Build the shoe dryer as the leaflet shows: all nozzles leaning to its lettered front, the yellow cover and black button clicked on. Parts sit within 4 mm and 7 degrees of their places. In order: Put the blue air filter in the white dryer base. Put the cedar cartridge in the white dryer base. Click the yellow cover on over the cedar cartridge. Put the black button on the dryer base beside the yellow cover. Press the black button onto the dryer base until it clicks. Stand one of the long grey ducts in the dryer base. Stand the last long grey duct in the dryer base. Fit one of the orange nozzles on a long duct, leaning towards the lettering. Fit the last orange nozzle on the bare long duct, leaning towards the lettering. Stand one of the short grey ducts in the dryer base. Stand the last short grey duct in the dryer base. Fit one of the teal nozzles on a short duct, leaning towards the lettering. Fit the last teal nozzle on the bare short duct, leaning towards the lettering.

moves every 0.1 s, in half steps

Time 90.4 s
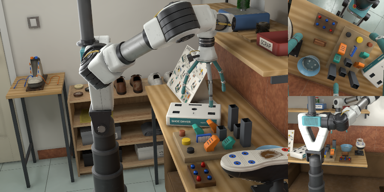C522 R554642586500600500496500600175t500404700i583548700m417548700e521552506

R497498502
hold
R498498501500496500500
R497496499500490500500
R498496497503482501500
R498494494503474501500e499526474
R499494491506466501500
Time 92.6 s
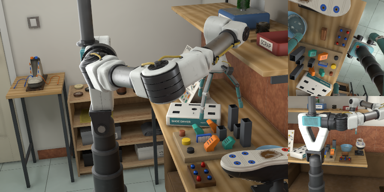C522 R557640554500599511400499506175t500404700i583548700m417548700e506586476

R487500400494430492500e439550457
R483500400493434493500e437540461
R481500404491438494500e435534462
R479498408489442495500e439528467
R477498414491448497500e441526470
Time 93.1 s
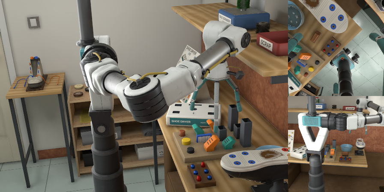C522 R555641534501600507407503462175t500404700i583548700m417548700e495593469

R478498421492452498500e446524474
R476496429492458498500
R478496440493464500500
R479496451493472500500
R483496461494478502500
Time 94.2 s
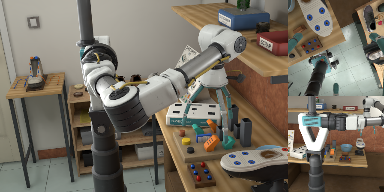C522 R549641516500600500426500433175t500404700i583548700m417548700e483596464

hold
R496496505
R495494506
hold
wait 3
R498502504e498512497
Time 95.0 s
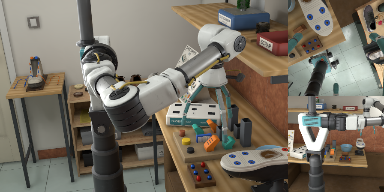C522 R549640516500600500426500433175t500404700i583548700m417548700e483596464

R498512504e500530500
R498530501
R498548501e502564499
R498562501e501578497
R497568502e504588499
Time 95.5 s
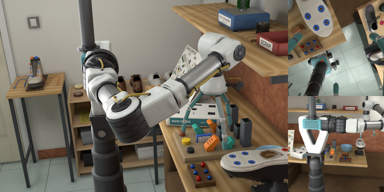C522 R549648516500600500426500433175t500404700i583548700m417548700e484605464

R498568501498500501500e503584498
R499564503e503578498
R498562504e501576497
R498554504e501564497
R498550501e498560497
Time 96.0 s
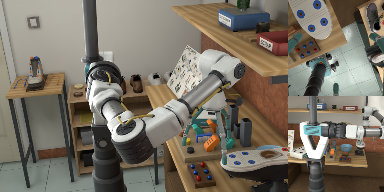C522 R549661516499600500426499432175t500404700i583548700m417548700e486620464

R498546501500500500500e497558495
R497550502e499562496
R497552502e499566496
R497548502e502570496
R497536502e506562498
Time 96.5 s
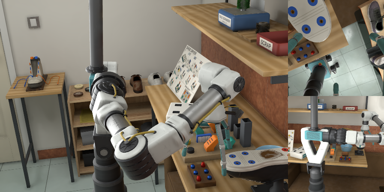C522 R549670516500600500426500433175t500404700i583548700m417548700e487632464

Re503544498
hold
hold
hold
hold
hold
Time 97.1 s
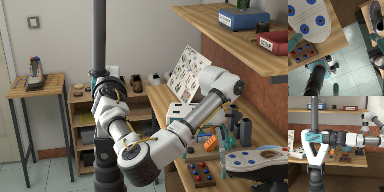C522 R549673516500600500426500432175t500404700i583548700m417548700e489638464

B500501500
B499506500
R498498504 B499514500
B498524500
R496494512499500498500 B497532500
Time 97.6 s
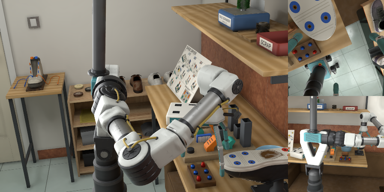C522 R548673522499600500426500433175t500404700i583548700m417548700e489638469

B496540500
B496546500
B495552500
B495557500
B494562500
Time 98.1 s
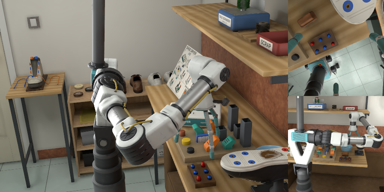C522 R545673545500600500426500432175t500404700i583548700m417548700e486638493

B494567500
R499498503 B493571500
B494573500
B493574500
B493575501
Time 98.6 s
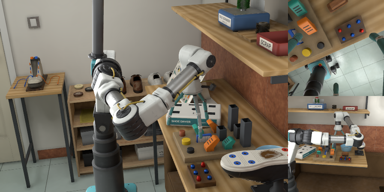C522 R539673586500600500426500432175t500404700i583548700m417548700e480638530

B493574501
B494573500
B494571500
B494568500
B494563500
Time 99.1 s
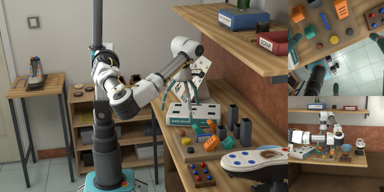C522 R534673622500600500426500432175t500404700i583548700m417548700e475638566

B494558500
B495552500
B496546500
B497539500
B497532500
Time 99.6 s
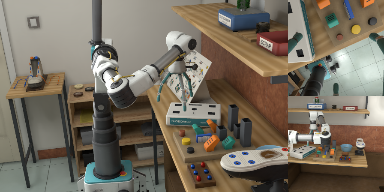C522 R531673647500600500426500432175t500404700i583548700m417548700e470638592

B498524500
B499516500
B499508500
hold
hold
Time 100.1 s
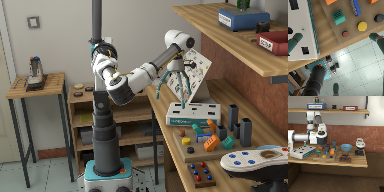C522 R530673652500600500426500432175t500404700i583548700m417548700e469638599

hold
hold
hold
hold
hold
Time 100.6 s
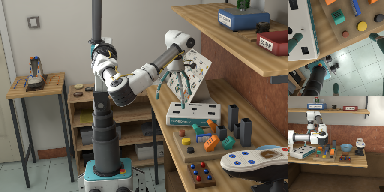C522 R530673652500600500426500432175t500404700i583548700m417548700e470638600

hold
hold
R502500499t500501500i499499500m501499500
R505502494500498500500t500507500i494497500m506497500
R513506487500494500500t500512500i490494500m510494500
R517508479500490500500t500511500i490495500m510495500
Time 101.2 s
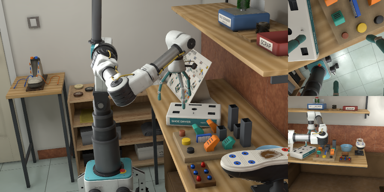C522 R532674651500600500427500431159t500414700i574543700m426543700e470638600

R522512473500484500500t500511500i491495500m509495500
R527516469499476498500t500511500i491495500m509495500
R531522464499468498500t500511500i491494500m509494500
R535526462499464498500t500511500i491494500m509494500
R535528459500464500500t500511500i491494500m509494500
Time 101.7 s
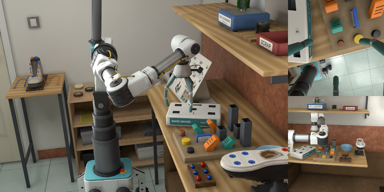C522 R538678644500600500441500419123t500433700i560534700m440534700e468638599

R535530459500464500500t500511500i490495500m510495500
R535532459500464500500t500511500i490495500m510495500
R533534460499466498500t500511500i490495500m510495500
R533534460499466498500t500511500i490494500m510494500
R532536461499468498500t500512500i490494500m510494500
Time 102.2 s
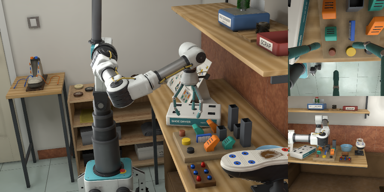C522 R545685636500600500462500408086t500452700i543525700m457525700e468639599

R531538464499466498500t500512500i490494500m510494500
R532540466499466498500t500512500i490494500m510494500
R532542466499464498500t500512500i489494500m511494500
R531544467500464500500t500513500i489494500m511494500
R529546468500462500500t500506500i490494500m510494500
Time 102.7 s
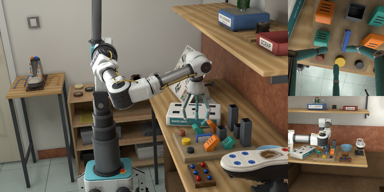C522 R551693628500600500484500401046t500473700i526515700m474516700e469641600

R529546471499462498500t500504500i495497500m505497500
R527544472499462498500t500504499i496498499m504498499
R525544476499464498500t500501500i499499500m501499500
R521540478500470500500
R519536485500476500500t500499500
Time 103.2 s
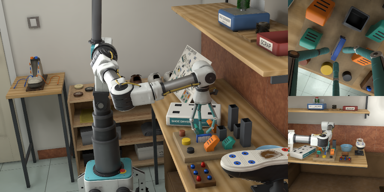C522 R556702623500600500507500400038t500475700i522513700m478513700e471644601

R512532489499484498500
R507528493
R502522496
R500516500
hold
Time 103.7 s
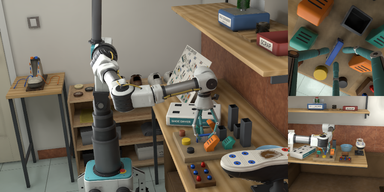C522 R558708621500600500514500401038t500475699i522513700m478513700e471645601

R499504503500500500500
hold
hold
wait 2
Rt500505500i495497500m505497500
hold
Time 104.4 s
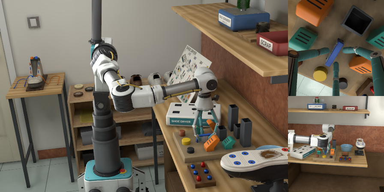C522 R558709621500600500514500401035t500476699i521512700m479512700e472646601

Rt500505500i495497500m505497500
Rt500505500i495497500m505497500
Rt500505500i495497500m505497500
Rt500505500i495497500m505497500
Rt500499500i499499500m505497500
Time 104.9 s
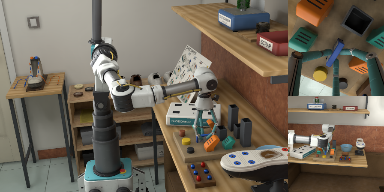C522 R558709622500600500514500401019t500483700i513508700m487508700e472646601

Rt500499500m505497500
Rm506496499
Rt500507498i493496497m505496497
Rt500514495i484491494m512492494
Rt500521492i478487490m519487490
